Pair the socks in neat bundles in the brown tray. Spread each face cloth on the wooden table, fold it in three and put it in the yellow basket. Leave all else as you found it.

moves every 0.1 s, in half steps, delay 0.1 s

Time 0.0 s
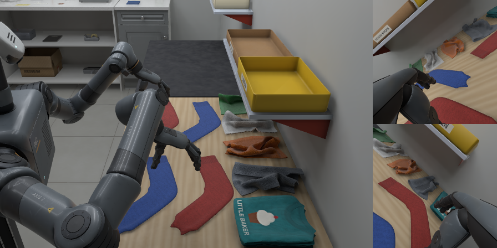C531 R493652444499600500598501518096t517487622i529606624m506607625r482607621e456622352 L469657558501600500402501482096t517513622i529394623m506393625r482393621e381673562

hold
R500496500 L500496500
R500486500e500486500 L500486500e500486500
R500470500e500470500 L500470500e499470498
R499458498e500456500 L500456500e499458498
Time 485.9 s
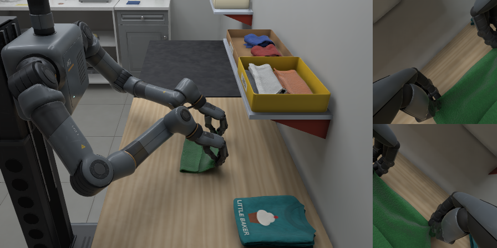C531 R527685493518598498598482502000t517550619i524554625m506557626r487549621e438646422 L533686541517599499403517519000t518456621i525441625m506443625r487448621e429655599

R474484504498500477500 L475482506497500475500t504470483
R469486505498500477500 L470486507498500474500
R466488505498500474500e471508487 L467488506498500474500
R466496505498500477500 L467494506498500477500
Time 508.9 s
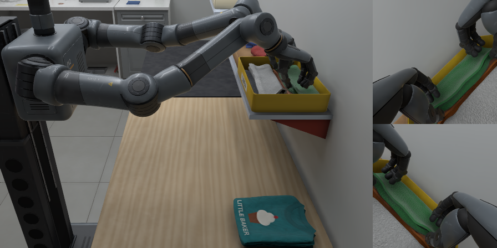C531 R581605478516599502598484515022t517527624i525565624m506566624r486566621e472597445 L582604519516599497403516520023t516473624i525434625m506434624r486434621e473593558

R477494502499500508500t500498500i500503500m500503500r500502500 L477494502501500509500t500502500i500498500m500498500r500498500
R476494500499500508500 L476492500501500509500r500498500
R477490499499500508500 L477492502500500507500
R477490499 L478488501501500504500
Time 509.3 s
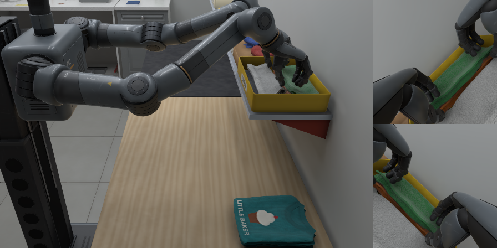C531 R576604479510599501598490515026t517526624i525568624m506568624r486568621e472597444 L577603519510600497403510520026t516475624i525432625m506432624r486432621e473594559

R480486500500500503500 L481486501
R483478500 L483478500
R486470501 L484470499
R486462501 L486462501
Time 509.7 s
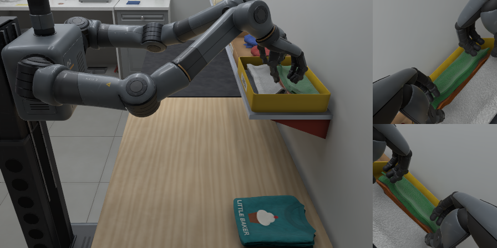C531 R573600479509600501598491515026t517526624i525568624m506569624r486568621e472597442 L574599519509600498402509520026t516475624i525432625m506432624r486432621e474595561

R486458501500500497500t500498500i500501500m500501500r500502500 L488458501499500498500t500501500i500499500m500498500r500498500
R488462501 L490462500
R493472500 L493472500i500499500
R497484500 L497484500
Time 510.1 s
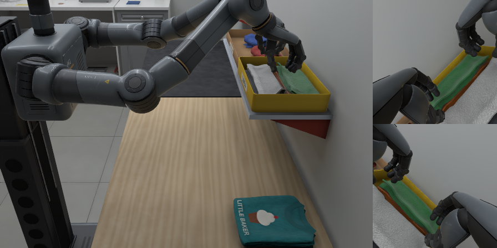C531 R570592479510599501598490515029t517524624i526569624m506569624r485570621e472594442 L571591519510599497403510520028t516475624i526431625m506431624r485430621e474592561

hold
hold
hold
R488496501 L488496501502500499500
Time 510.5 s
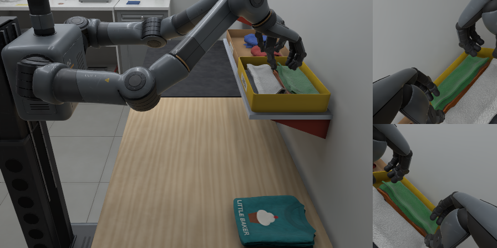C531 R570591479510599501598490515029t517524624i526569624m506569624r485570621e472593442 L571590519510600497403510520029t516476624i526431625m506430624r485430621e474591561

R474492499500500497500t500497500i500503500m500503500r500502500 L474492502t500503500i500498500m500498500r500498500
R460488497t500496500i500504500m500504500r500504500 L461488504t500505500i500496500m500496500r500496500
R452486495t500498500i500502500m500502500r500502500e489512464 L451486508t500502500i500498500m500498500r500499500
R445488493t500495500i500505500m500505500r500505500 L445490513t500505500i500495500m500495500r500495500
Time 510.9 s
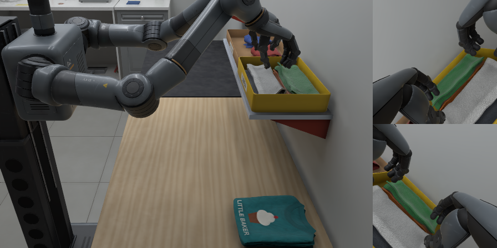C531 R564589478512599502598488515035t517521624i526572624m506572624r485573621e471595439 L565588520510599498403511520034t516479624i526428625m506428624r485427621e474594564

R443494492t500497500i500502500m500502500r500502500 L441494513500500500500t501502500i500498500m500498500r500498500e498534538
R440500492500502503500t500494500i501506500m500506500r499506500 L440498519500502500500t501506500i501494500m500494500r499494500e495538538
R437504489t500498500i500502500m500502500r500502500 L439502525t500502500i500499500m500499500r500499500e493540535
R435506485t500494500i501506500m500506500r499506500 L435506533500502503500t500506500i501494500m500494500r499494500
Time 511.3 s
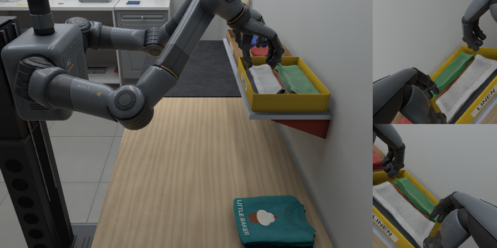C531 R552588477511599501598489514043t517517624i526577625m506577624r485577621e468599431 L553587523511599498403512521043t517483624i526424625m506423624r485423621e473603571

R431508483501500504500t500498500i500502500m500502500r500502500 L430508536501504504500t500502500i500499500m500499500r500499500
R429510480t500493500i501506500m500506500r499506500 L432510542t500507500i501493500m500493500r499493500
R430512479501502504500t500498500i500502500m500501500r500501500 L432512547501504504500t500502500i500499500m500499500r500499500
R435516478t500493500i501506500m500506500r499506500e471518460 L435514547502504506500t500506500i501494500m500494500r499494500e482526553
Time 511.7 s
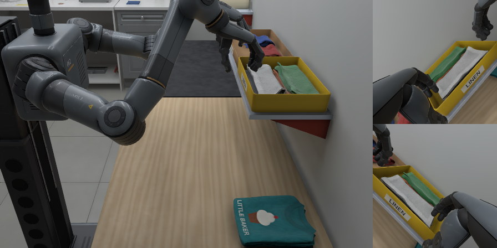C531 R535591472510600502599490513054t517511624i527582625m506582624r484582621e461607421 L536589533510599498403510523054t517488624i527418625m506418624r484418621e470615581

R439518477498500504500t500498500i500502500m500502500r500502500e462502448 L440516546t500502500i500498500m500498500r500498500e477516571
R445520478498500504500t500493500i501507500m500507500r499507500e456492443 L445518547501504504500t500507500i501493500m500493500r499493500e473508579
R448522479t500498500i500502500m500502500r500502500e454492447 L449522545t500502500i500498500m500498500r500498500e468504582
R453530480500502503500t500493500i501507500m500507500r499507500e455506456 L453530544t500507500i501493500m500493500r499493500e461504583
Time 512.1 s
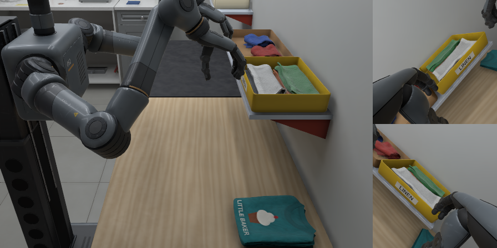C531 R523595467508600501599492513065t517506624i527588625m506587624r484588621e452607409 L524593542508600498404508525064t517493624i527413625m506413624r484413621e464617597

R456540480t500497500i500502500m500503500r500502500 L456542542501502504500t500503500i500497500m500497500r500497500e453508581
R459552478t500493500i501506500m500507500r499507500 L460552544501504504500t500508500i501493500m500493500r499493500e441508585
R461560477501500504500t500497500i500502500m500503500r500503500 L460560544t500504500i500497500m500497500r500497500e431510582
R464566477t500494500i501506500m500506500r499506500 L462566543t500507500i501494500m500493500r499494500e429524566
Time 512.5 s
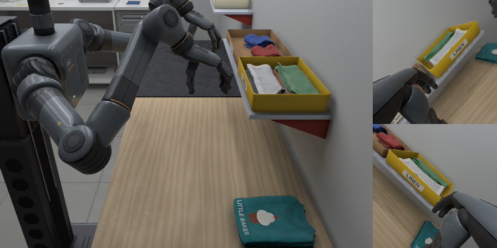C531 R515604463507600501599493512075t516501624i528592625m506593625r483593621e444611403 L516602551507600499404507527075t517499624i528408625m506408625r483408621e455618611

R465570479t500497500i500503500m500503500r500503500 L465568540500502503500t500503500m500496500
R468570479t500494500i501506500m500506500r499506500 L468570538t500506500i501494500m500494500r499494500
R472568478498502501500t500497500i500503500m500503500r500503500 L471568536501502502500
R474566482t501495499i500505500m500505500r500505500 L475566533t500505499i500496500m500495500r500495500
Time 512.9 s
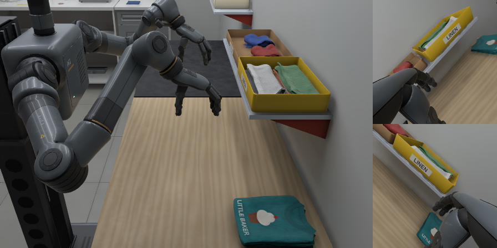C531 R508618459506600501599494512087t516495624i528598625m506598625r483598621e432620398 L509617559506600498404506528087t516505624i528401625m506402625r483402622e440626622

R475562483500502500500 L477562529500502500500i500497500
R478558484t500496499i500504500m500505500r500505500 L478560528t500503499i500497499m500496500r500496500
R479558485t500498500i500501500m500502500r500502500 L479558525
R482560486t500497499i500503499m500504500r500504500 L482558523t501503499i500497499m500496500r500496499
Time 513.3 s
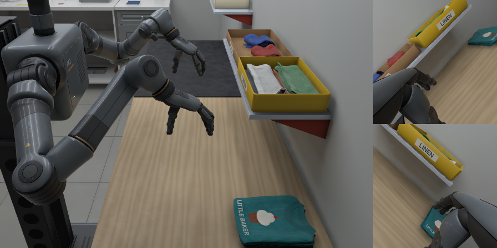C531 R502633455506600501599494510096t517490623i529603625m506603625r482603621e416627395 L503632566506600498405506529095t516509623i528399625m506397625r482396622e422634627

R483558487501502502500t500499500i500501500m500501500r500501500 L485556521500502500500t501502500i500496499m500499500r500499499
R489546491t500498499i500504499m500503500r500503500 L489546515t500503499i501494498m500497500r500497500
R493534493500502500500 L491534509
R498518497m500502500 L496518505t500501500
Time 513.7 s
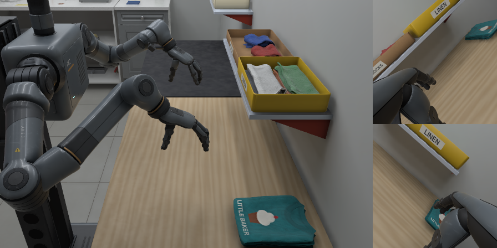C531 R499643452506600501599494509096t517488622i529605624m506606625r482607621e408631395 L501642569506600498405506530096t517513622i529394624m506394625r482393621e413638628

R499506498
hold
hold
hold
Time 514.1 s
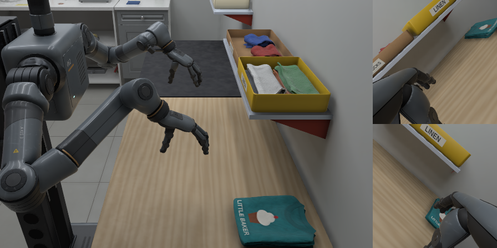C531 R499644452506600501599494509096t517487622i529605624m506607625r482607621e407631395 L501643570506600498405506530096t517513622i529394623m506393625r482393621e412638628

hold
hold
hold
hold
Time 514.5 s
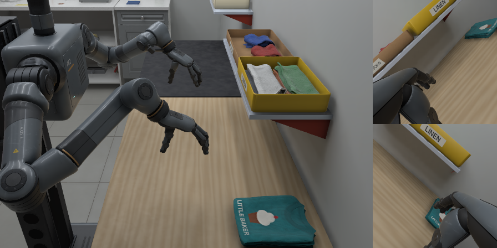C531 R499644452506600501599494509096t517487622i529605624m506607625r482607621e407631395 L501643570506600498405506530096t517513622i529394623m506393625r482393621e412638628

hold
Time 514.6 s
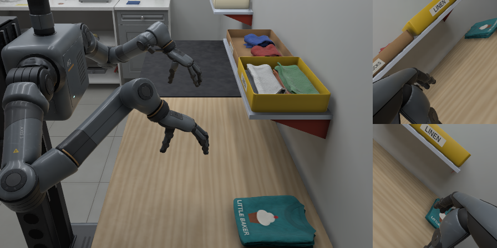C531 R499644452506600501599494509096t517487622i529605624m506607625r482607621e407631395 L501643570506600498405506530096t517513622i529394623m506393625r482393621e412638628

hold
hold
hold
hold
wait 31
done
